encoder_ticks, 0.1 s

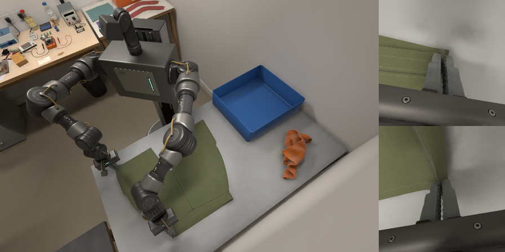R joints 109 2 -124 94 -56 17 -45, 523 -57 48, 0 0 -100, 71 -70 0, 5. L joints 96 15 -120 49 -67 -3 -8, 740 337 45, 30 31 -90, 71 -70 0, 5. Torso joints 634. Camera 739 509 996, -49 -21 -85, -26 96 -9
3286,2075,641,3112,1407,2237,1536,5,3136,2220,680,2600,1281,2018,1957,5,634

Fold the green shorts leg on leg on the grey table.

3298,2069,654,3125,1399,2243,1554,3,3149,2232,670,2629,1282,2020,1971,3,634
